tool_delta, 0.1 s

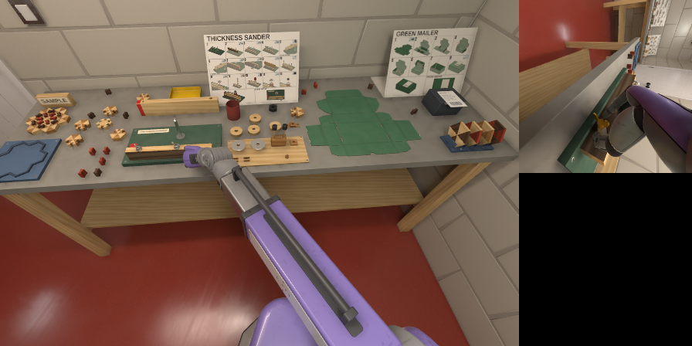R -222 683 590, 2 64 77, -99 12 -7, 14, tips 15 25 122, 15 70 122, 6 36 86, -8 32 78, -18 32 70. Base. Camera 730, 0 80 60, 100 0 0

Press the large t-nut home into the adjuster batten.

R506500484t500500500i500500500m500500500r500500500l500500501
